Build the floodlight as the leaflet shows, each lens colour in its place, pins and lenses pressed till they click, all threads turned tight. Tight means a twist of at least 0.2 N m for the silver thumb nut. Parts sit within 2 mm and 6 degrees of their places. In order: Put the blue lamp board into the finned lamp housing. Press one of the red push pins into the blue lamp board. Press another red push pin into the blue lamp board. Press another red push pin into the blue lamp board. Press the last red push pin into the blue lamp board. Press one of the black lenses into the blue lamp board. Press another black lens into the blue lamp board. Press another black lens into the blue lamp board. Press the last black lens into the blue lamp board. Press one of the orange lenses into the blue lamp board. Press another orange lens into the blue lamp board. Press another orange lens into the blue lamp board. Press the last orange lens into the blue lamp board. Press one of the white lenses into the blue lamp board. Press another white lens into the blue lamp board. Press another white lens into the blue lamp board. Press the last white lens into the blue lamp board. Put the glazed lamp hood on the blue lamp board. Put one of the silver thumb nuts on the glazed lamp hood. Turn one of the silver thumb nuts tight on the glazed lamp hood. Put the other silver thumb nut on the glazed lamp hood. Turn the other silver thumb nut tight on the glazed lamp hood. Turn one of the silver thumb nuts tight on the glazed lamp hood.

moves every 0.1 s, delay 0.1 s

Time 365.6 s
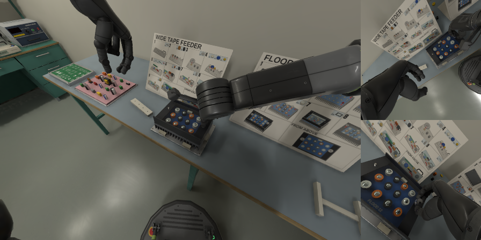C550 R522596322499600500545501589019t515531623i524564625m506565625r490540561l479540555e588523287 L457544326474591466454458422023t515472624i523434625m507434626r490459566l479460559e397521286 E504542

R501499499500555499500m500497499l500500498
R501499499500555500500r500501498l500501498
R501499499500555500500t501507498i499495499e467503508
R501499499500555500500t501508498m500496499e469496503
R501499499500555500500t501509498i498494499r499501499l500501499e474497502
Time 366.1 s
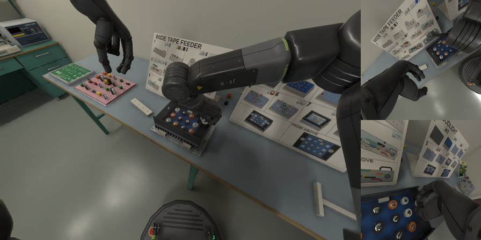C550 R522595322500600500599500512019t515530624i524564625m506565625r490541557l479541552e567523294 L457544325474591466454458422023t515472624i523434625m507434626r490459566l479460559e397521286 E504542

R501499499500555500500
R501499499500555500500r500501499
R501499499500555500500i499493498r500502499
R501499499500555500500e507511504
R501499499500555501500
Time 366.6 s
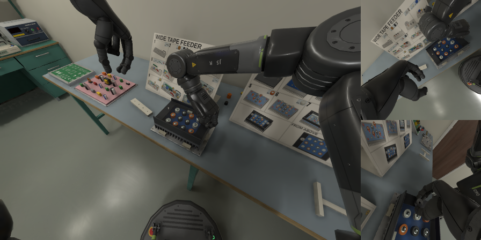C550 R522596322501600500565500424019t515531624i524564626m506565625r490543556l478542551e561526296 L457544325474591466454458422023t515472624i523434625m507434626r490459566l479460559e397521286 E504542

R501499499500555501500
R501499499500555501500
R501499499500555500500
R501499499500555500500
R501499499500555500500
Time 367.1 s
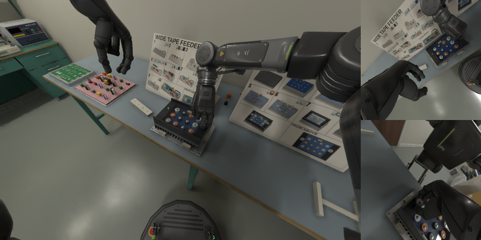C550 R522596323500600500474500403019t515531624i524564626m506565625r490543556l478542551e574529295 L456544326474591466454458422023t515472624i523434625m507434626r490459566l479460559e397521286 E504542

R501499498500556500500
R501499499501556500500
R501499499501555500500t500508498
R501499499501555500500t500506499i499496499m500498500e534485470
R501499499501555501500t501507498i499495498m500497499e528485471
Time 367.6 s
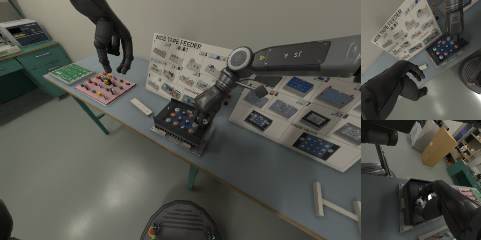C550 R523596322501600500405501468019t514531624i524563626m506565625r490543556l478542551e594522284 L456544326474591466454458422023t515472624i523434625m507434626r490459566l479460559e397521286 E504542

R500499499500548501500t501508498
R500499499500538501500t502509497i498494498m500496498
R500499500501524500500m500495498
hold
Rt501508498m500496499
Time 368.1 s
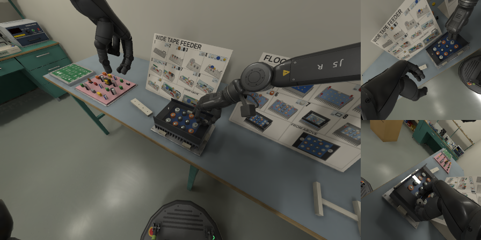C550 R523596322500600500405500533019t515531624i524564625m506565625r490543556l478542551e598511273 L457544326474591466454458422023t515472624i523434625m507434626r490459566l479460559e397521286 E504542

R501499500500500500500t501506499i499495499m500498500
Rt501507498i499494498m500497499
Rt500505499i499496499m500498499
R500499499500501500500t500501500i500499500m500499500
R501499499500502500500t500499500i500501500m500501500
R501499499500503500500t500499500i500501500m500501500
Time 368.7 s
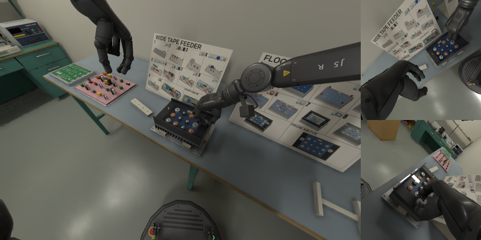C550 R523596322500600500406500534020t515530624i524565626m506566625r490543556l478542551e598510272 L457544326474591466454458422023t515472624i523434625m507434626r490459566l479460559e397521286 E504542

R500499499500501500500t500498500i500502500m500502500
R500499500500493500500t500497500i500502500m500502500e507511504
R500499500500482500500t500497500i499503500m500503500
R501500500500465500500m500502500r500499501l500499501
R501499500500450500500t500498500i500502500r500500503l501498503
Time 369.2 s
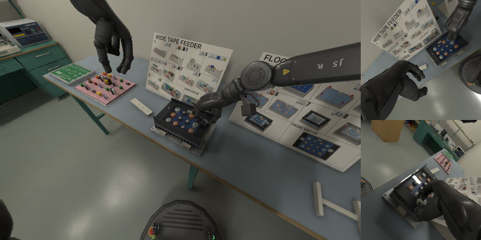C550 R523596322500600500403500525026t515527624i524568626m506569625r490543556l478542551e599513274 L456544326474591466454458422023t515472624i523434625m507434626r490459566l479460559e397521286 E504542

R501499500500443500500t500498500r500499504l501498505
R499499500500443500500r500497505
R498499499500442500500r500498506
R499499499500442500500l500500502
R499499499500442500500r500501503
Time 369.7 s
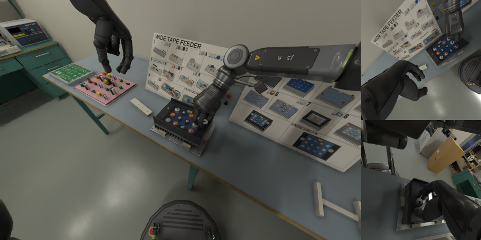C550 R523596323500600500422500437030t515525624i524570626m506570625r490540562l479539556e593531288 L456543325474591466454458422023t515472624i523434625m507434626r490459566l479460559e397521286 E504542

R500499499500443499500t500499501r500500502l500500502e453505519
R499499498500443499500l500500502
R500499498500443499500
R500500498500442499500
R500499499501443499500e471490502
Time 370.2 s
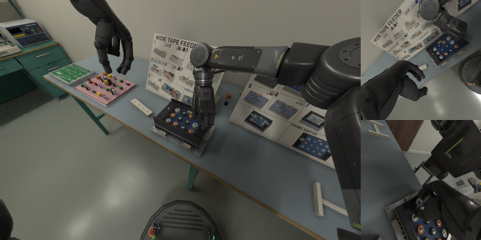C550 R522596323499600500513500401031t514524625i524570626m506570625r490540566l478539559e572535298 L457544326474591466454458422023t515472624i523434625m507434626r490459566l479460559e397521286 E504542

R500499499501443499500e476479497
R500498498501443499500e481472492
R501499498500443500500e489472490
R501499498500443500500
R501499498500443500500
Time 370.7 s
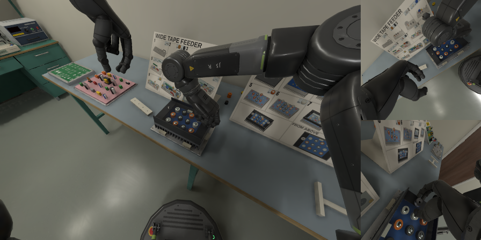C550 R522595322500600500591500458031t514524625i524570626m506570625r490540566l478539559e561524295 L457543325474591466454458422023t515472624i523434625m507434626r490459566l479460559e397521286 E504542

R501499498500443500500
R501499498500444500500e524487490
R501499498500443500500
R502499498500443500500
R502499498500444500500e549506488
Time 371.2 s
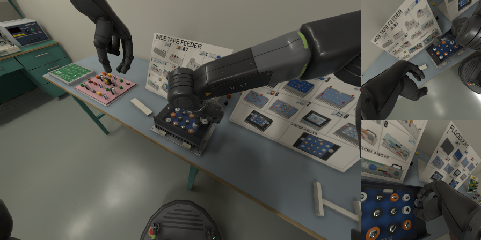C550 R522596322500600500583500555031t514524625i524570626m506570625r490540566l478539559e571518291 L457544326474591466454458422023t515472624i523434625m507434626r490459566l479460559e397521286 E504542

R502499499500443501500
R502499499500444501500
R502499499500443500500e554515476
R502499499500445500500
R502499499500451501500
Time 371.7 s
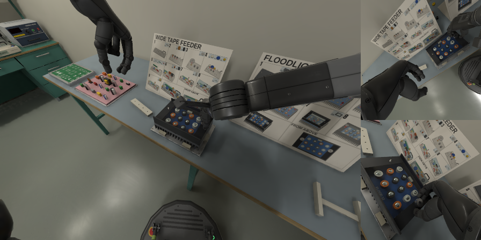C550 R522596322500600500498500600031t514524625i524570626m506570625r490540566l478539559e597523282 L456544326474591466454458422023t515472624i523434625m507434626r490459566l479460559e397521286 E504542

R502499500500456501500e529514482
R501499501500461501500
R500498501500467501500
R500498501501476501500
R501499500501487500500
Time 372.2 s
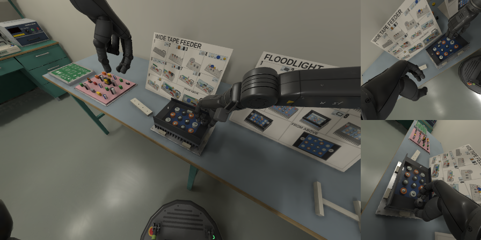C550 R522595322500600500430500571031t514524625i524570626m506570625r490540566l478539559e610530274 L456543326474591466454458422023t515472624i523434625m507434626r490459566l479460559e397521286 E504542

R501499499500496500500
hold
hold
R500500499500499500500t501504500i500497500m500498500
R500500499500498500500t501507500i500494500m500495500
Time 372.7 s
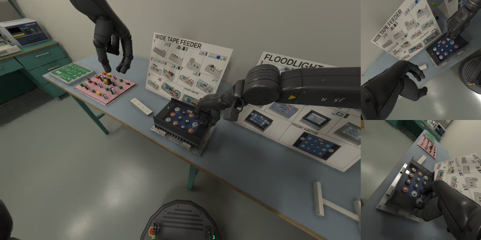C550 R523595322500600500423500563031t515524625i524570626m506570625r490540566l478539559e611531274 L456543325474591466454458422023t515472624i523434625m507434626r490459566l479460559e397521286 E504542

R500499499500497500500i500494500m500495500
Rt500506500i500494500m500495500
R500499499500502500500t500506500i500499500m500499500e497494500
R500499499500508500500t500504499i499497499m500498499e495490500
R500499498500518500500t500508497i499495498m500496498r500500498l501500499
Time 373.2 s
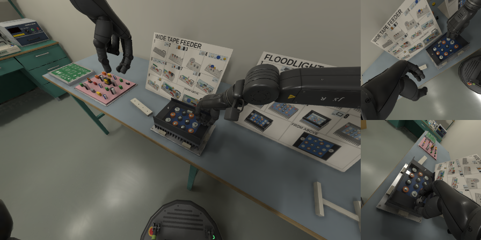C550 R523595322500600500422500563020t515530625i524565626m506566626r490540566l478539559e611531274 L456543326474591466454458422023t515472624i523434625m507434626r490459566l479460559e397521286 E504542

R500500498500526499500t501512495i499492497m500494497r500500497l501500497e492492504
R500500499500536499500
R500499499500543500500t502510497m500493498r500500497l501500497
R500498499501549500500t503510497r500500497
R499499499500552500500m499494498l500500498
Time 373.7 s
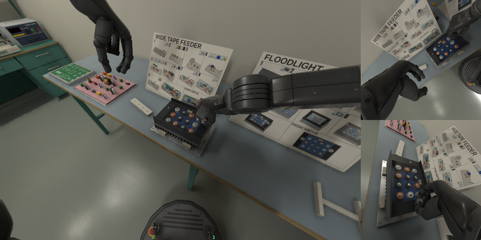C550 R522596322500600500469500595018t515531624i525564625m507565625r490540562l479539556e606526277 L456543326474591466454458422023t515472624i523434625m507434626r490459566l479460559e397521286 E504542

R499499499500554500500t502511497r500500497l500500498
R499499499500554500500
R500499499500554500500r500501497l500501498e449490519
R500498499500555500500
R500498500500555499500
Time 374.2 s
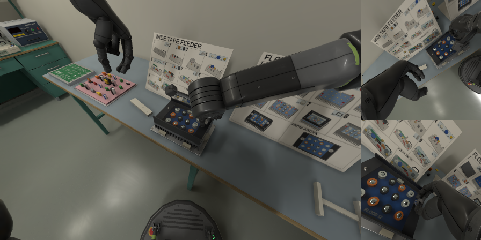C550 R522596322499600500558500581018t515531624i525564625m506564625r490540558l479540553e583520288 L457544326474591466454458422023t515472624i523434625m507434626r490459566l479460559e397521286 E504542

R500499500500554499500r499501499l500501499
R500499500500554500500
R500499499500554500500e474508508
R500498499500554500500t503511497r500501499l500501499e478505505
R501498500500554500500
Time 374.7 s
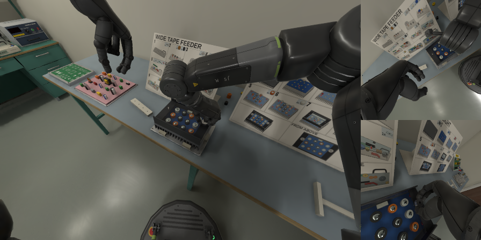C550 R522596322500600500600500499018t514531624i525564625m506565625r490541557l478541551e565523294 L457544326474591466454458422023t515472624i523434625m507434626r490459566l479460559e397521286 E504542

R501499499500554500500
R501499499500553500500t507511498r500501499
R501499499500546500500
R501499499500538501500e506505501
R501499499500523501500
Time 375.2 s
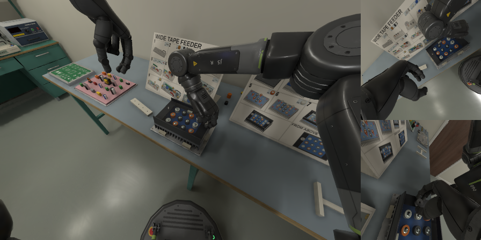C550 R522596322501600500562499422018t513532624i525563625m506565625r490543556l478542551e562528297 L457543325474591466454458422023t515472624i523434625m507434626r490459566l479460559e397521286 E504542

R501499499500511500500
Rt508511497i497493499
R500499499
hold
Rt505507498i499495498m500496498
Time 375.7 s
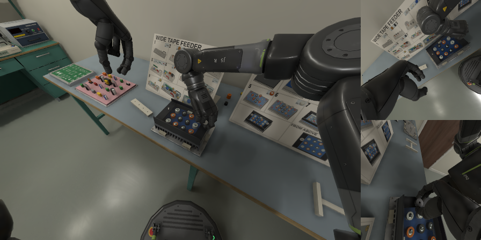C550 R522596323500600499550499413018t513531624i525564626m506565625r490543556l478542551e563529297 L456544326474591466454458422023t515472624i523434625m507434626r490459566l479460559e397521286 E504542

R500500498501501500500t501502500i500499500m500499500
R500500499501502500500t499499500i500501500m500501500
Rt500499500i500502500m500502500
R501500499500502501500t500498500m500502500
R501500499500502501500t500497500i500502500m500503500
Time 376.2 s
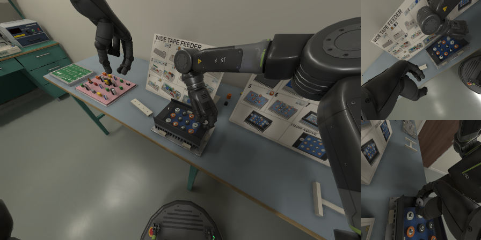C550 R522596323500600500549500413022t513530624i525566626m506567625r490543556l478542551e563529297 L457544326474591466454458422023t515472624i523434625m507434626r490459566l479460559e397521286 E504542

R501499499500500500500t501494500i499504500m500505500r500499502l500499501
R501499499500493500500i499505499m500503500r500498506l501497503
R501499498500483500500t502497500i499502499m501500500r500499504l500499504
R500499498500468500500r500499503l501498504
R500498498500456500500r500499505l501499506
